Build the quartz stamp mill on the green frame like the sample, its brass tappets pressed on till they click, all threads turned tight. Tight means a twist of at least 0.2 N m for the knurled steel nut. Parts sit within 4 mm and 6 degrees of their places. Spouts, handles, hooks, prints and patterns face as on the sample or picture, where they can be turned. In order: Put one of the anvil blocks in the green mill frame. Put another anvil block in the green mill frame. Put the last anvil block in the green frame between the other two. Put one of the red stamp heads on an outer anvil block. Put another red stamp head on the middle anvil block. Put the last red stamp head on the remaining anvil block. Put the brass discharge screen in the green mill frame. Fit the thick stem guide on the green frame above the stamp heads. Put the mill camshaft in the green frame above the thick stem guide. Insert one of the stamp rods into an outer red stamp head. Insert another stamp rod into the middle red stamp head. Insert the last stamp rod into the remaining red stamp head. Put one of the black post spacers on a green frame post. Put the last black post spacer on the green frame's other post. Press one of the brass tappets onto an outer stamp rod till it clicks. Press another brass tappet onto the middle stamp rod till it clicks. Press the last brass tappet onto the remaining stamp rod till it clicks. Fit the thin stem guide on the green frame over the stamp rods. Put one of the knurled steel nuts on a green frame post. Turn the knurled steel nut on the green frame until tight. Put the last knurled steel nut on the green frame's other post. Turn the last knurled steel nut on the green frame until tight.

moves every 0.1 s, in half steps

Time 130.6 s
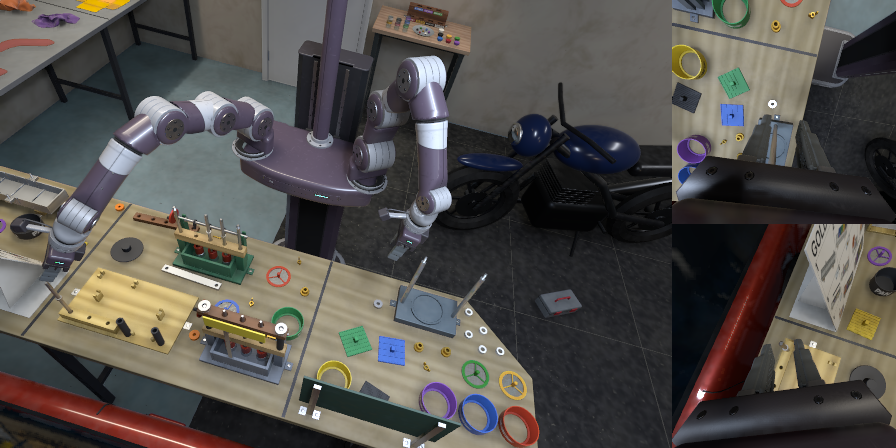C550 R351726381446583486474500596029e419646441 L569715412484599505525499597036e562608452

R465518478
R485512490
R498506498498500502500
hold
hold
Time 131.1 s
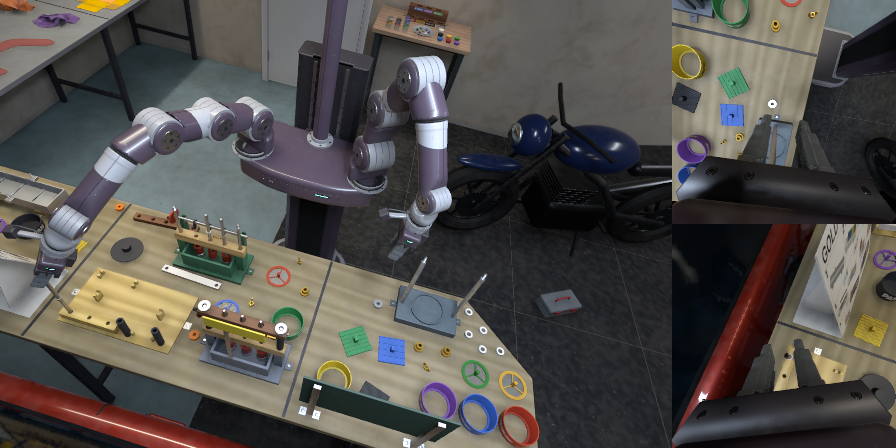C550 R347728378445582485474500596029e416653439 L569715412484599505525499597036e562608452

R500520500
R500540502
R500546502
R500540502
R502526502
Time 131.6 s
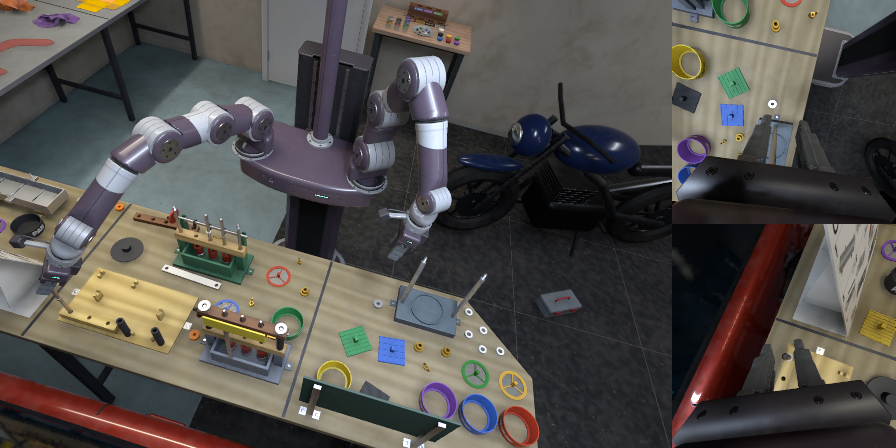C550 R347737378445582485474500596029e415658438 L569715412484599505525499597036e562608452

R502516502
hold
hold
R502500502500500502471
hold
